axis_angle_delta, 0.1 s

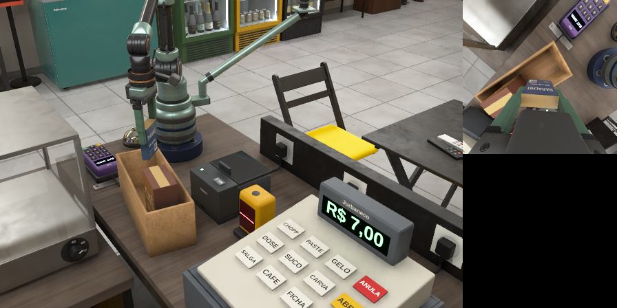R 279 -139 222, -1 0 -100, -82 58 1, 62. Camera 1399 -333 791, -81 31 -49, 36 93 -1

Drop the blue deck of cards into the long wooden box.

position: -0.2 -1.0 -2.6; rotation: -0.03 -0.05 -1.00 1.2; gripper: 5.8
